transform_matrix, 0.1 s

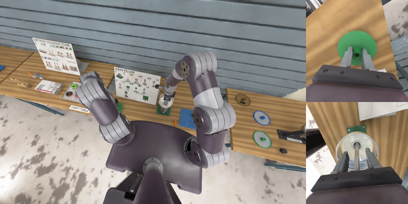R 389 -3 978, 0 1 -100, 100 0 0, 52. L 304 447 786, 0 -1 -100, 63 78 0, 29. Base. Camera 4 17 1686, 43 10 -90, 23 -97 0
right matrix: -0.005 1.000 -0.002 0.389 1.000 0.005 0.005 -0.003 0.005 -0.002 -1.000 0.978; gripper: 0.052
left matrix: -0.778 0.628 0.001 0.304 0.628 0.778 -0.005 0.447 -0.004 -0.003 -1.000 0.786; gripper: 0.029
base: 0.000 0.000 0.000

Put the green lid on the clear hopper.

right matrix: -0.005 1.000 -0.003 0.389 1.000 0.005 0.005 -0.003 0.005 -0.003 -1.000 0.980; gripper: 0.060
left matrix: -0.778 0.628 0.003 0.304 0.628 0.778 -0.004 0.447 -0.005 -0.001 -1.000 0.788; gripper: 0.020
